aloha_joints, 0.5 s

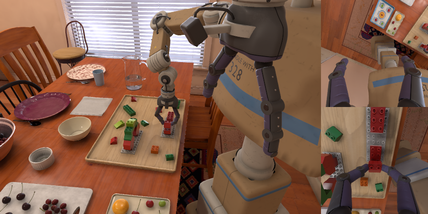R joints 64 71 -109 131 -59 -35 -10, 176 -370 88, 1 0 -100, -88 48 -1, 25, tips 0 -20 145, 0 22 146. L joints 167 15 -127 114 -47 62 -82, 280 162 513, 0 0 -100, 0 -100 0, 126, tips 0 75 146, 0 -74 147. Torso joints 576. Base. Camera 468 371 695, -28 -79 -55, -94 34 -1
[2.916, 0.266, -2.220, 1.983, -0.819, 1.089, -1.427, 1.00, 0.000, 0.075, 0.146, 0.000, -0.074, 0.147, 1.121, 1.240, -1.904, 2.288, -1.030, -0.604, -0.167, 0.20, 0.000, -0.020, 0.145, 0.000, 0.022, 0.146, 0.576, 0.000, 0.000, 0.000]

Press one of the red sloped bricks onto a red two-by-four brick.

[2.917, 0.265, -2.219, 1.983, -0.819, 1.089, -1.426, 1.00, 0.000, 0.075, 0.146, 0.000, -0.074, 0.147, 1.099, 1.244, -1.909, 2.272, -1.000, -0.612, -0.189, 0.08, 0.000, 0.005, 0.133, 0.000, -0.018, 0.125, 0.576, 0.000, 0.000, 0.000]
